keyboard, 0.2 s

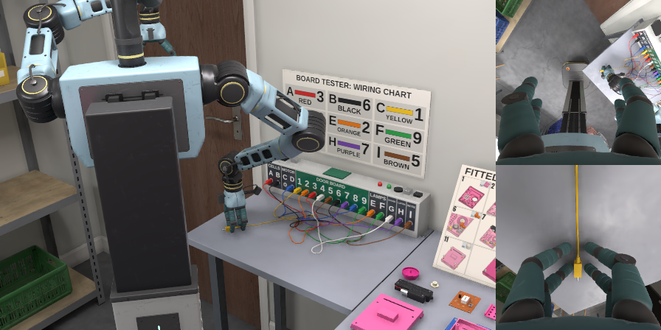R -88 921 1603, 0 100 0, 28 0 -96, 17, tips 18 -17 131, 19 16 131, -19 17 131, -19 -17 131. L -306 406 1702, 0 100 0, 99 0 11, 112, tips 19 66 131, 19 -66 131, -19 -66 131, -19 66 131. Base. Camera 936, -2 40 91, 100 5 0

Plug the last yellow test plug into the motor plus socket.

R> x7 thumb 0 6 0 index 0 -6 0 middle 0 -5 0 ring 0 7 0
